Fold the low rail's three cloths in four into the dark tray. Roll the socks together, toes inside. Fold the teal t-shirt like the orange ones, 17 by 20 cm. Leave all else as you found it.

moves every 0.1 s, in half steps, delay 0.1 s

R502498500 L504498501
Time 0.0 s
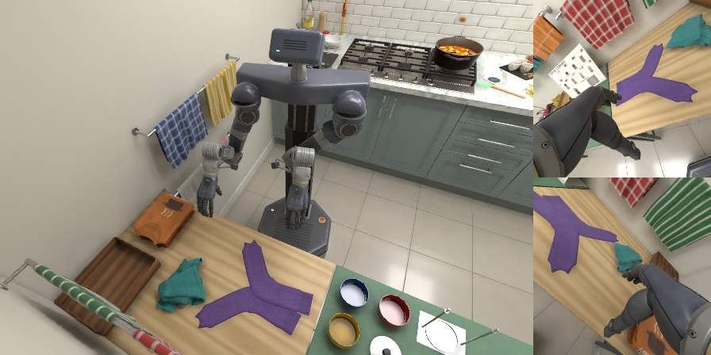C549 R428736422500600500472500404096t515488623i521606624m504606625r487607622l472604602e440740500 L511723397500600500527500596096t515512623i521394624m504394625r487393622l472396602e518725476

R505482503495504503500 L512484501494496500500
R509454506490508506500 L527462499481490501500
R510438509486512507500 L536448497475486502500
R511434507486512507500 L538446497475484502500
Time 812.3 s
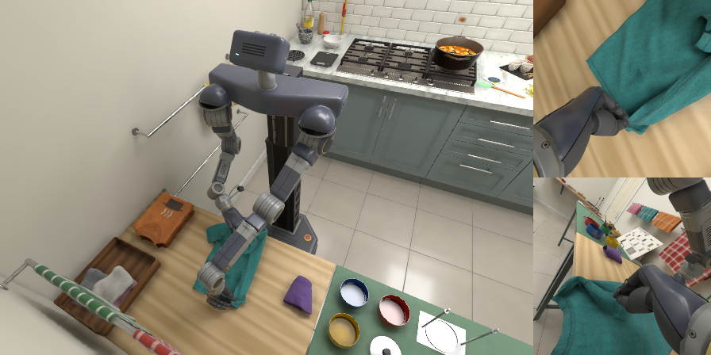C549 R459767401526590464551456427000t514545623i522551626m504549625r488548622l473551609e440731512 L448773335554582480577442472000t513459625i520448626m504449626r488453622l472451609e489702391

R493510504498504500500t502506497i499494498m500499499
R500502502t501502499i500497499m500501500
Rt501499500i500498499m499501500
Ri500498499
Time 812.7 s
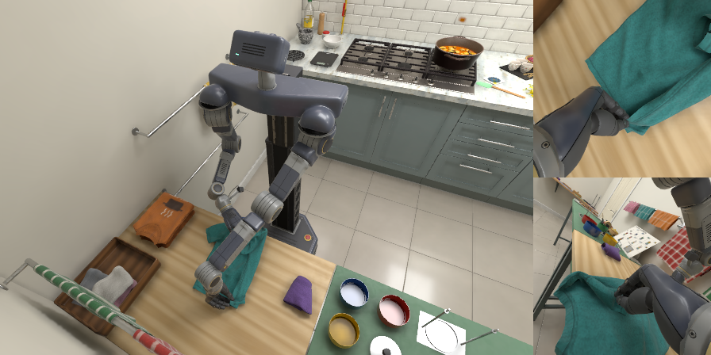C549 R458769401526589462549455426000t514545623i522552626m504550625r488550622l472553609e440730514 L447773336556580479576441473000t513459625i520448626m504449626r488453622l472451609e487700391

Rt501500499
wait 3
L504500501
Ri500499500
hold
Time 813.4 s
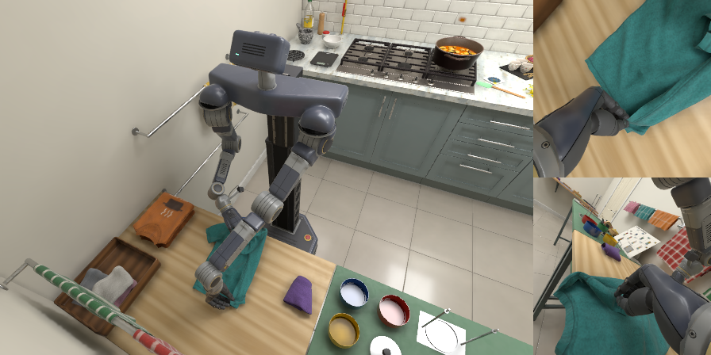C549 R458769401526589462549455426000t514544622i522552626m503550625r488550622l472553609e440730514 L447773336556581480576441473000t513459625i520448626m504449626r488453622l472451609e488700391

hold
R497500505 L499498504
R492504506 L495498505
R492504508 L494498507
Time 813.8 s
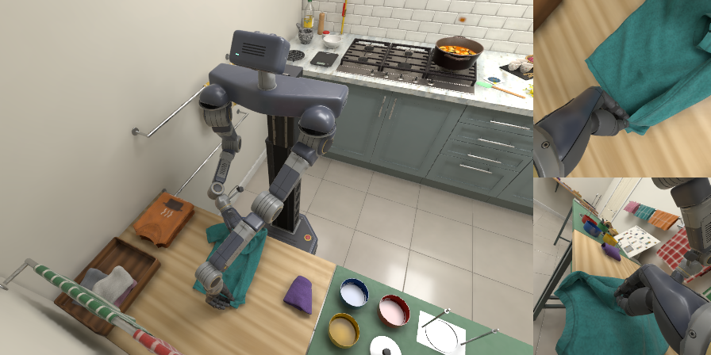C549 R457769402526589462549455426000t514544622i522552626m503550625r488550622l472553609e440730514 L447773336556581480576441473000t513459625i520448626m504449626r488453622l472451609e487700391

R492504508t500500499 L495498505
R492504508 L495498505
R492506506 L495498505
R492506506t500501500 L495500505502500500500
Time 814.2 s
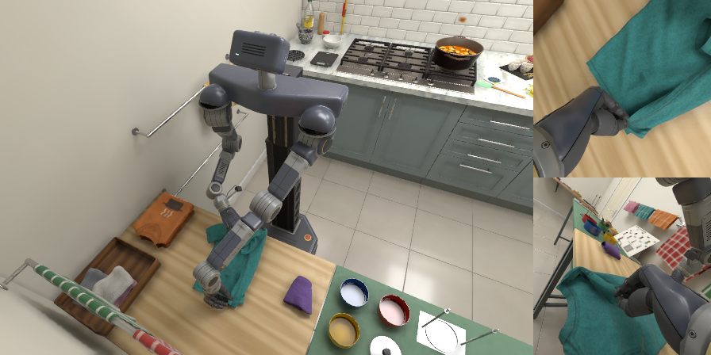C549 R455770403526589462549454426000t514543622i522551626m503550625r488550622l472553609e441730515 L445773336556581479576441473000t513459625i520448626m504449626r488453622l472451609e486698390

R492504508 L495500505
R492504508m501499500 L495498505500500502500
R494504507t501501500 L496498507
R497502505
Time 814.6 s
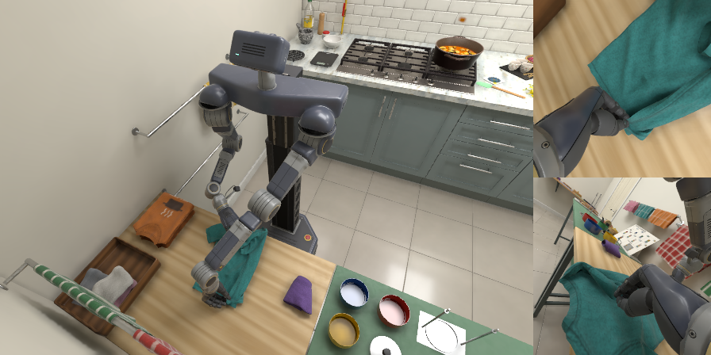C549 R453772404526589462549455426000t514543622i522551626m504550625r488550622l472553609e441730516 L443774337555581480576441472000t513459625i520448626m504449626r488453622l472451609e485695389

R500500502498500501500
Ri500498499
R502498500500500500500
hold
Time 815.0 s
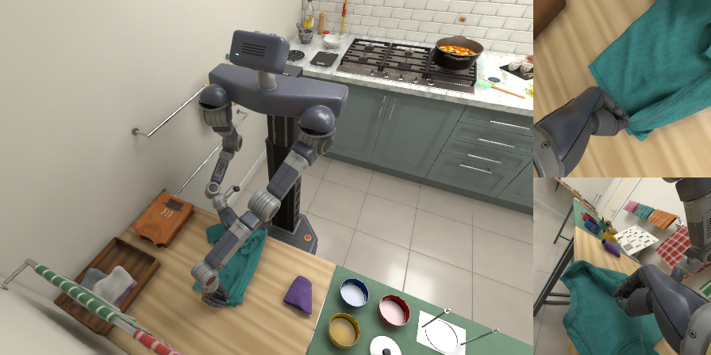C549 R452772405525589462549454426000t514543622i522551626m504550625r488550622l472553609e441730516 L443774337555581480576441472000t513459625i520448626m504449626r488453622l472451609e485695390

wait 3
R504500501
hold
hold
R502498500
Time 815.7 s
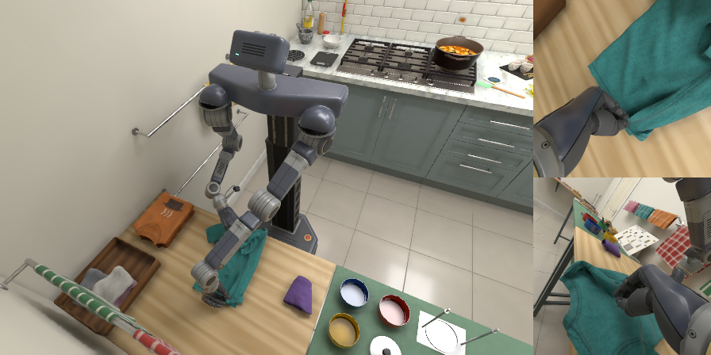C549 R452772405525589462549454426000t514543622i522551626m504550625r488550622l472553609e441730516 L443774337555581480576441472000t513459625i520448626m504449626r488453622l472451609e485695390

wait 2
Rt500499500i500501500m500501499r500502500l500501500 L501498502501502502500t505473487i500516493m501506496r500498500l500498500
R500498502t500493501i500507501m500507500r499508500l499507501 L501498502503502505500t503490495i501503498m500496499r499489501l499492501
R500496502502500500500t500485501i500514501m500513500r500513500l500512501 L501496502502500507500t501510499i500489500m500489500r499478502l499481501
R500496502t500484501i500516501m500515500r500510500l501514500 L501496504502498507500t500517500i499485500m500485500r500485500l500481500
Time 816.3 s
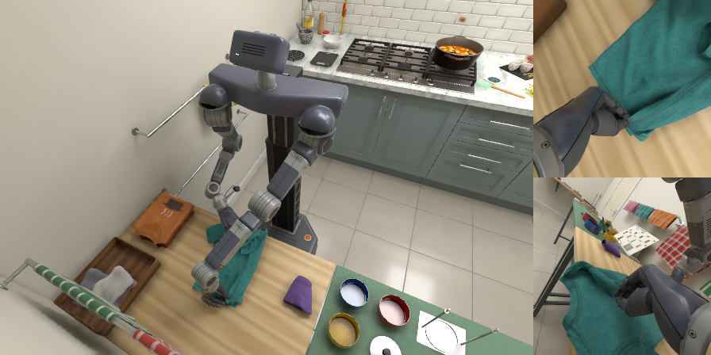C549 R452772405525589462549454426000t514542623i522553626m504552625r488553622l472555609e441730516 L443774337553582480577443471000t515458624i522447626m504447625r487450622l472448610e485696390

R500498502501500502500i499510499m500510500r500509500 L501498504502500507500t501520501i499483500m500486500l501487499
R500498502 L501498502500500506500t500511500i500491499r501495498
R501496502i499500499 L503498503502500507500t500503500i500498499m500497500
R499496504502498500500 L501498504504500507500r500497500
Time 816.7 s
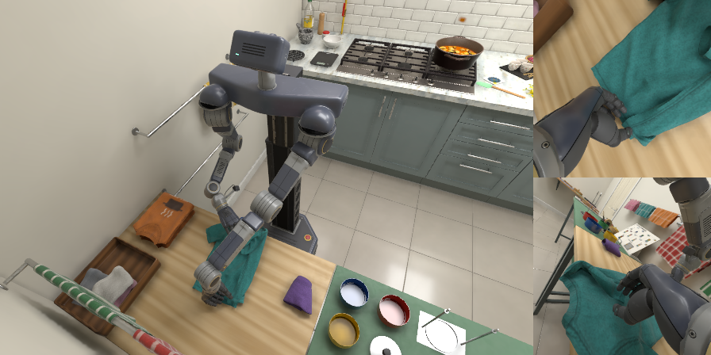C549 R452771405524590463550456425026t514526624i522568626m504566625r487566622l473569609e441730516 L442773338549585482580447471031t515476624i521430626m504431625r487434622l472429610e487700391

R497492503503498503500 L497498505505500514500
R495486503505500505500t501501501i500499500 L492498506507500520500
R493484504507500504500 L492498508510500525500
R493484504509500504500 L492498506510500527500
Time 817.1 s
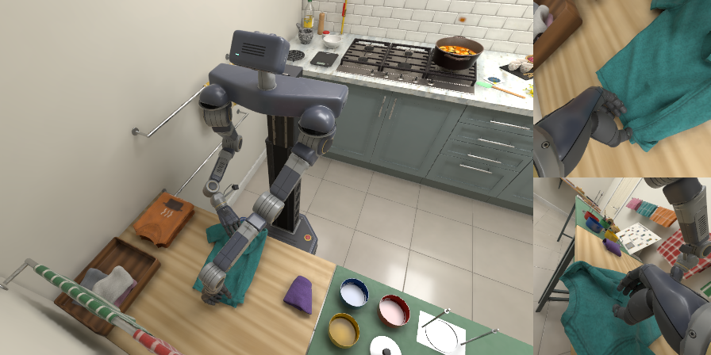C549 R451770405523591465551459425026t514526624i521567625m504567625r487567622l473569609e441730515 L441774339540590485585457468030t515476624i521431625m504431625r487431622l472429609e489704393

R493484504509500506500 L492500506508500525500
R493482504507500506500 L490500506509500523500
R489480501507500506500 L490498506507500520500
R486478498507498506500 L492500508506500516500
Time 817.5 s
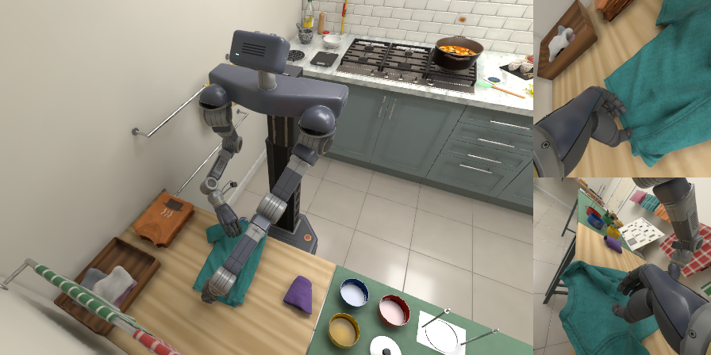C549 R449766406519594471553465422025t515527625i521567625m504567625r487567622l473569609e441731514 L437774340522597492591477466030t515476624i521431625m504431625r487431622l472429609e491708394

R485476500507496504500 L492500508505500512500
R485476500507496504500 L492498506505500512500
R485478500507498506500 L492498506505500514500
R484478498507498506500 L494496507503500513500
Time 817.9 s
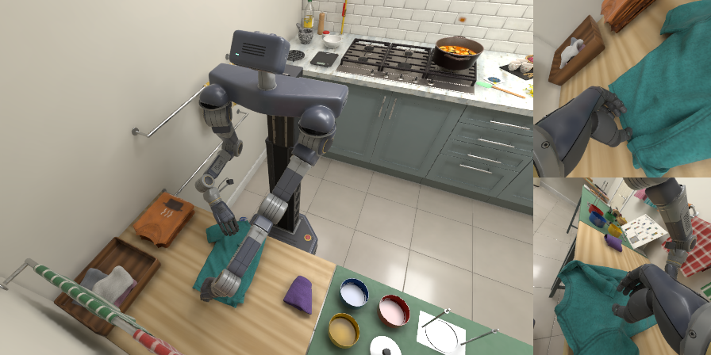C549 R445761406517596477556472422025t515527625i521567625m504567625r487567622l473569609e441733509 L435774341511599496593489465030t515476624i521431625m504431625r487431622l472429609e492709395

R479482495507494504500 L498488508502500509500
R474486489505494503500 L504480509503500503500
R470490486505494503500 L506476508501500502500
R470490486505492503500 L506476508501500502500
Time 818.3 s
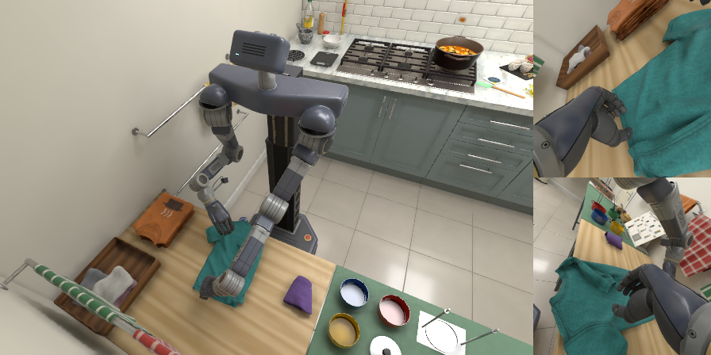C549 R440757405514597482559477422025t515527625i521567625m504567625r487567622l473569609e442735501 L434772343504600499594495465030t515476624i521431625m504431625r487431622l472429609e493711396

R470490486503492505500 L506476510501500502500
R470490486503492505500 L506476510
R470490486505494503500 L506476510501500502500
R469490486505494503500 L506476508
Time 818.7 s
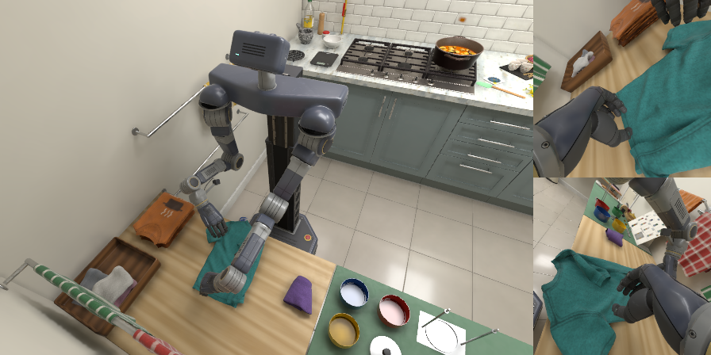C549 R433755402512598486564481426025t515527625i521567625m504567625r487567622l473569609e442737488 L435767344502600499594497465030t515476624i521431625m504431625r487431622l472429609e493713399

R469490486503492505500 L506476508501500502500
R471490484503492505500 L510476511
R468496471503490503500 L523482522500506502500e501514519
R468500455503488503500 L537488534500510502500
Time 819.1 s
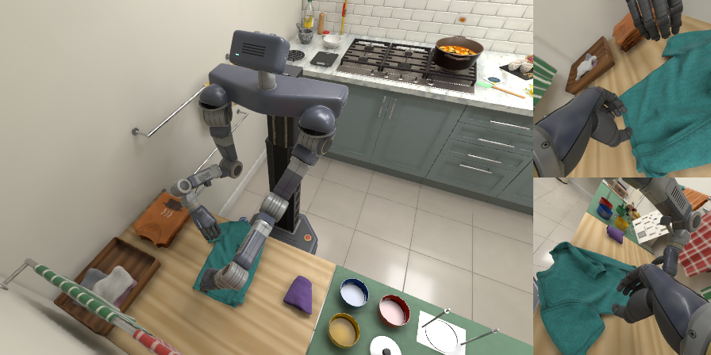C549 R426754398510599490569486429025t515527625i521567625m504567625r487567622l473569609e441737476 L436761346501600500594499465030t515476624i521431625m504431625r487431622l472429609e493715401

R468502446503488505500e487480414 L542492538500512500500
R468502446501486504500 L544492538502512499500
R468502448501486502500 L544492538502512499500
R466502448503488505500 L542492539500512500500
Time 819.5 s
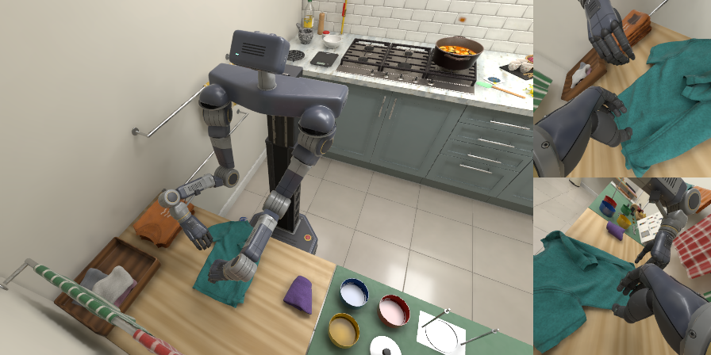C549 R418754387509599493576489436025t515527625i521567625m504567625r487567622l473569609e438733458 L444759353500600500590500457030t515476624i521431625m504431625r487431622l472429609e496720407

R468502448501486504500 L542492539500512500500
R468502448501486504500 L543492540500512498500
R468502448501488504500 L542492539500512498500
R468502448501488502500 L542494538502512500500
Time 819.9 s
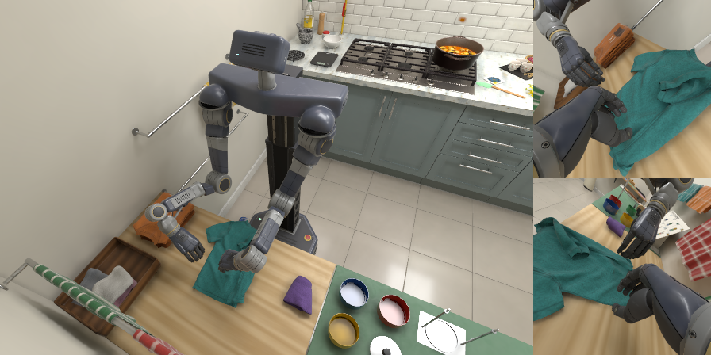C549 R410755375507600496582492444025t515527625i521567625m504567625r487567622l473569609e431726444 L454757362500600499586500449030t515476624i521431625m504431625r487431622l472429609e501726413

R466502448501488502500 L544494538502512500500
R469500451501488504500 L540492537500512500500
R483500471 L523494522
R496500493500498502500 L508498508
